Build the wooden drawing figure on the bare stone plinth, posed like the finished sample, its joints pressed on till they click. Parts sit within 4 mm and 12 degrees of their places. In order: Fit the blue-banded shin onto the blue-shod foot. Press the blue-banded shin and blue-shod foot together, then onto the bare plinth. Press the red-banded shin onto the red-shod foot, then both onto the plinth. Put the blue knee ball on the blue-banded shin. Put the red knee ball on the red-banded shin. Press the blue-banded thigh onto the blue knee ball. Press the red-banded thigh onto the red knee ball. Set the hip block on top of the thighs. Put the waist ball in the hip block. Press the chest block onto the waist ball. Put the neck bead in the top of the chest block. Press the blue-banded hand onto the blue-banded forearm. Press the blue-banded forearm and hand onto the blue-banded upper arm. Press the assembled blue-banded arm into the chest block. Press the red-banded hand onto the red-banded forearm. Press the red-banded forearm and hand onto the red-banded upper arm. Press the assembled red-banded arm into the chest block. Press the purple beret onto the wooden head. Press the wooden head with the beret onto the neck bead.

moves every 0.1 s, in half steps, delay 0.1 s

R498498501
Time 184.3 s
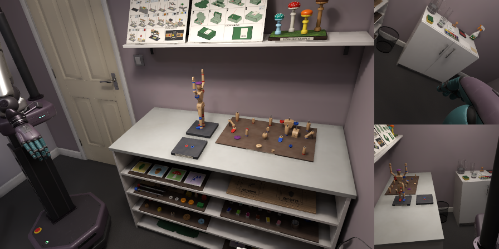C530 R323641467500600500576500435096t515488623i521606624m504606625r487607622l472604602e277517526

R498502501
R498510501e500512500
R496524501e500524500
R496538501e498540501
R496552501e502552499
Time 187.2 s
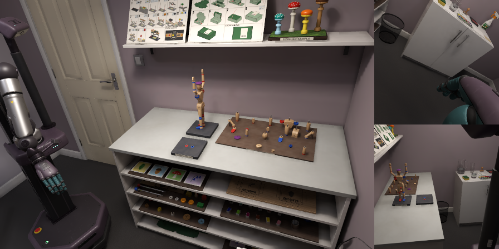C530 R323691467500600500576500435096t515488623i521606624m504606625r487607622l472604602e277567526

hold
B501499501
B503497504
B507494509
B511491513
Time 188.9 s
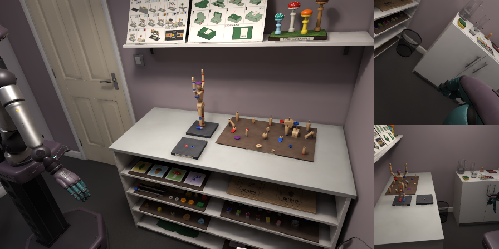C530 R361691450500600500593500464096t515488623i521606624m504606625r487607622l472604602e297567493

B549460559
B552457561
B554456564
B555455566
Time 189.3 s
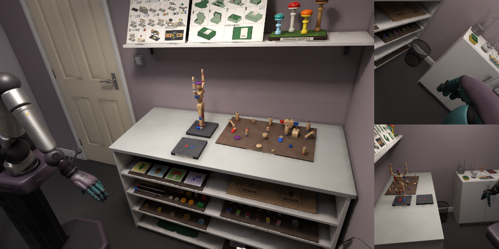C530 R380691446500600500598500479096t515488623i521606624m504606625r487607622l472604602e312567477

B557454568
B558453569
B560452571
B561452572
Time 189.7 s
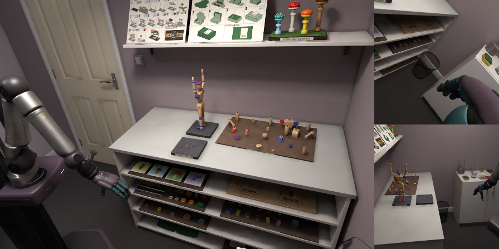C530 R405691446500600500600500498096t515488623i521606624m504606625r487607622l472604602e333567463

B562451574
B562450574
B562450575
B563450574
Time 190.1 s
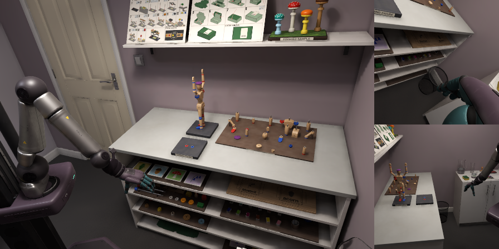C530 R431691451500600500598500520096t515488623i521606624m504606625r487607622l472604602e357567453

B563450575
B563450574
B562450574
B562451573
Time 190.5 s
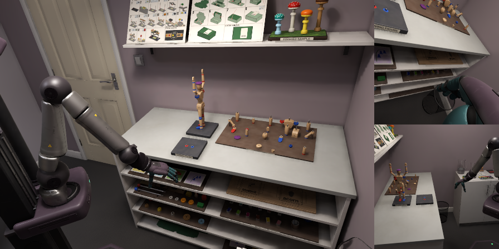C530 R456691462500600500592500540096t515488623i521606624m504606625r487607622l472604602e383567448

B561451573
B560452571
B558453570
B557454568
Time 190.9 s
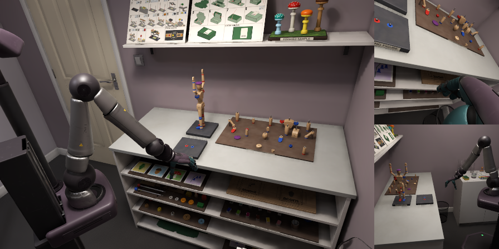C530 R477691477500600500582500558096t515488623i521606624m504606625r487607622l472604602e409567448

B556455567
B554456564
B552458562
B549460559
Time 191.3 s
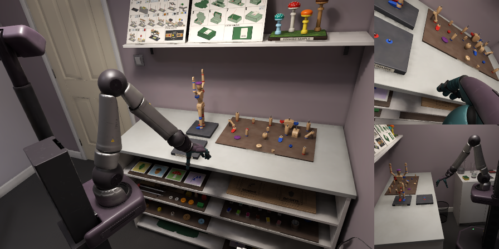C530 R494691495500600500570500572096t515488623i521606624m504606625r487607622l472604602e431567453

B547461557
B544463554
B542465551
B539467548
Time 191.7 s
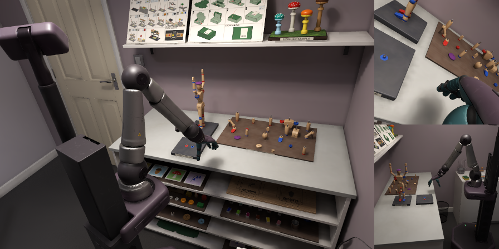C530 R505691513500600500556500583096t515488623i521606624m504606625r487607622l472604602e449567461

B537469544
B534471541
B531474537
B527476534
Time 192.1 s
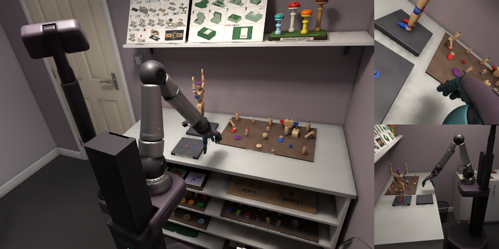C530 R511691525500600500547500588096t515488623i521606624m504606625r487607622l472604602e462567468

B524479530
B520482526
B517485521
B514487517
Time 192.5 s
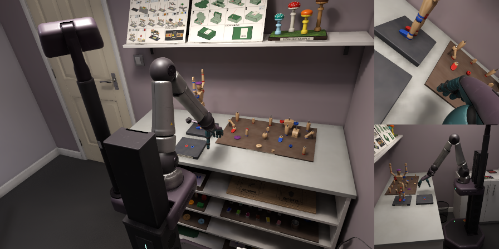C530 R514691534500600500540500591096t515488623i521606624m504606625r487607622l472604602e470567474

B511490513
B508493510
hold
hold
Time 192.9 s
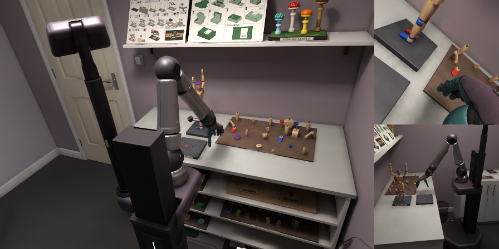C530 R515691538500600500538500593096t515488623i521606624m504606625r487607622l472604602e473567476

hold
hold
hold
hold
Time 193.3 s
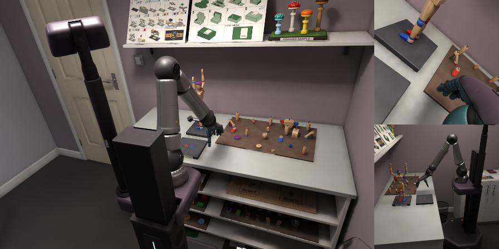C530 R515691538500600500538500593096t515488623i521606624m504606625r487607622l472604602e473567476

Ri499500500m500493500r500499500
Ri497500500m500467494r500480501l501492504
Ri495500500m501445473r501448487l503463506
Ri495500500m502449457r502438457l507439486
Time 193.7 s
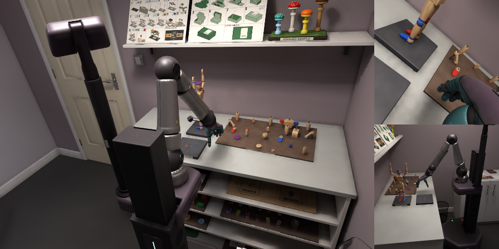C530 R515691538500600500538500593085t515488623i518605624m504571617r488582621l473591608e473567476

Rm502472461r502458447l506447460
Rm501492478r502486461l505474456
Rm500497492r501499487
Rm500500494r500500498
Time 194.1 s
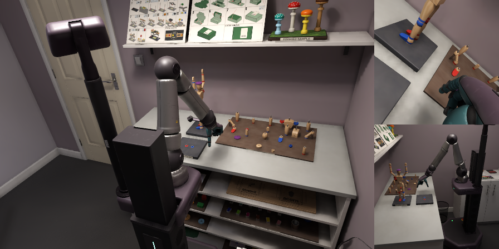C530 R515691538500600500538500593071t515488623i515605624m506543578r490540569l479539565e473567476

Rm500500496r500500498
R503494497r500501497l500500498
R510486497r500500498
R525476501r500500498l500500498
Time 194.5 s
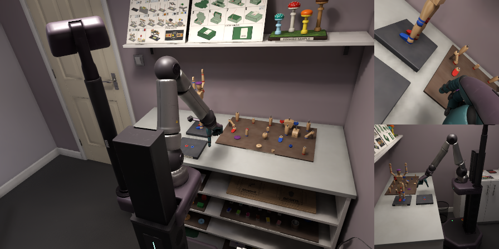C530 R515691537500600500538500593071t515488623i515605624m506543574r490540567l479539562e473567476

R543464506499500498500r500500499l500500498
R568454513499502496500
R594444521498504494500
R614438527498506494500
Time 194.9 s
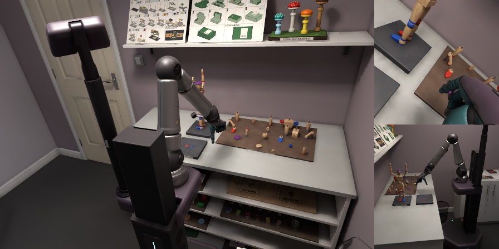C530 R524685540501600500538500592071t515488623i515605624m506543574r490540566l479539560e474566474

R624436532498508492500
R632436536498510492500
R632436538497512490500
R635438540495514491500
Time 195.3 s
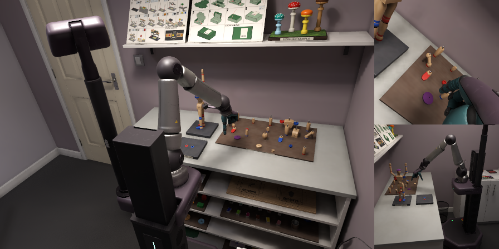C530 R543676546505600498542499591071t515488623i515605624m506543574r490540566l479539560e475569481

R633438542495516491500
R634440544495518491500
R632440545495520491500
R632440545495524491500
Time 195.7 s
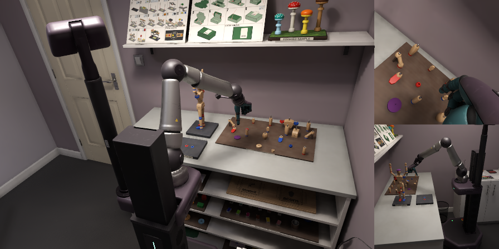C530 R563667553509599495550500586071t515488623i515605624m506543574r490540566l479539560e478576493

R632438547495526491500
R632440545495528491500e551576575
R632442545493530492500e564584569
R620450540493528492500
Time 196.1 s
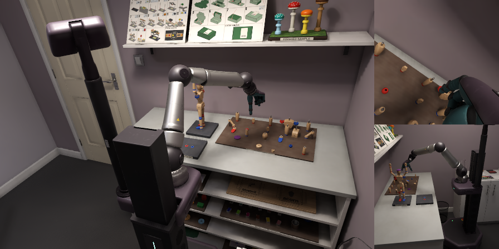C530 R583658560512599491562500579071t515488623i515605624m506543574r490540566l479539560e484587505

R601460533494526493500
R576476524496520495500
R553492516497516497500
R531502507
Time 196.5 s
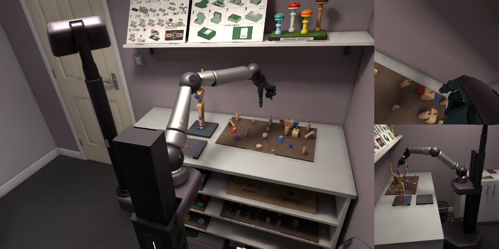C530 R597653565513598486571501571071t515488623i515605624m506543574r490540566l479539560e493597511

R518504503
hold
hold
hold
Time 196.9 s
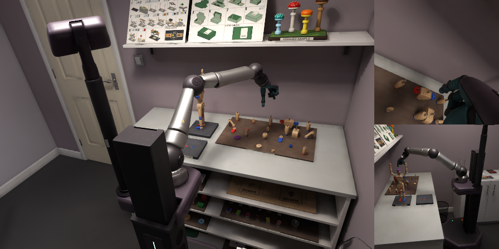C530 R599654565513598485572500569071t515488623i515605624m506543574r490540566l479539560e495600512

hold
hold
hold
R497496497
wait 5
R497500497
R494504495501498504500
R488510493502494506500
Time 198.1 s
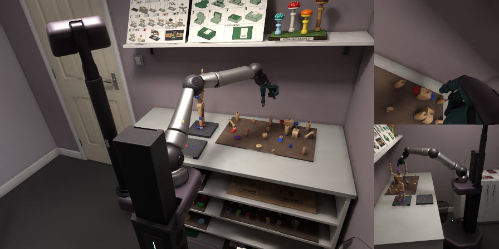C530 R598654565513598486572501569071t515488623i515605624m506543574r490540566l479539560e495599512

R482514495505488509500
R483512499509480508500
R490502509513474500500
R503484518518472491500
